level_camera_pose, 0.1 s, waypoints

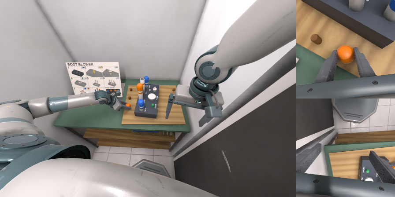R 151 379 194, 0 100 0, -97 0 26, 128. L -165 675 461, 46 83 31, 57 0 -82, 43. Camera 707, 0 78 63, 100 0 0
R538595298500600500403500526128 L459669365546583531557500418043

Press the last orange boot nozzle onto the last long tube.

L459665365545583533558501418033
